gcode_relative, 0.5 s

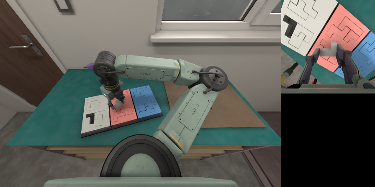R 518 129 93, 5 6 -100, 77 -64 0, 49. Base. Head 0 50. Camera 233 0 516, 64 0 -77, 0 -100 0

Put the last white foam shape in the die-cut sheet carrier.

G91 G1 X-34.3 Y89.7 Z-4.0 A1.3 B-0.8 C35.0 S48.7
